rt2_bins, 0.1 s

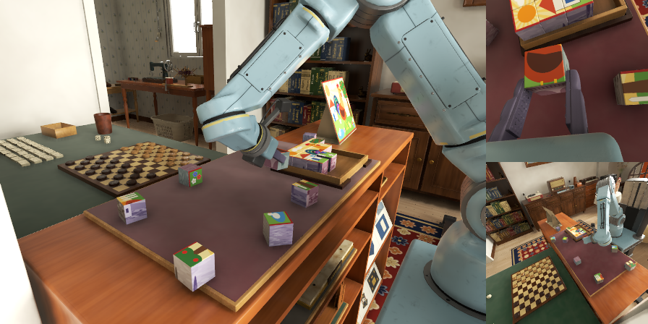R 452 66 89, -10 -82 -57, -99 12 0, 39. Base. Camera 124 609 309, 58 -74 -34, -78 -62 0

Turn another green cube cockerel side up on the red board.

0 127 124 123 121 128 133 152 128 128 128
